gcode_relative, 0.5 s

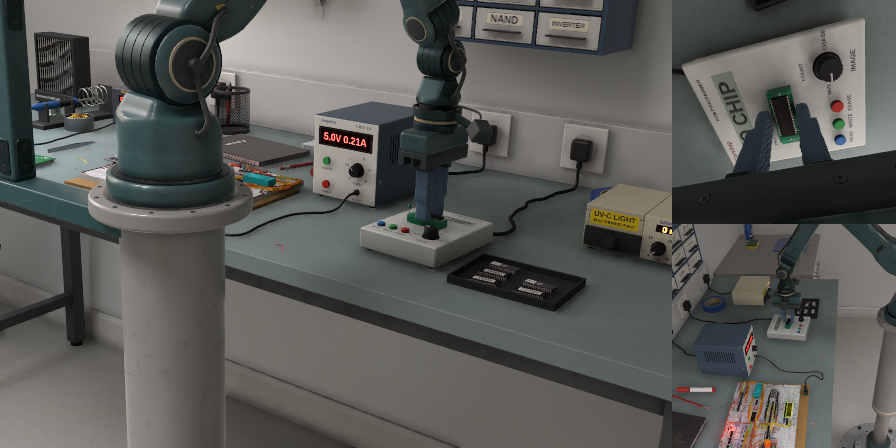R 426 -94 58, 0 0 -100, -100 7 0, 24. Camera -664 -669 426, 79 53 -31, 57 -82 4

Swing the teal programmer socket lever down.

G91 G1 X-2.0 Y0.5 Z19.0 A-1.7 B-4.1 C8.7 S21.0
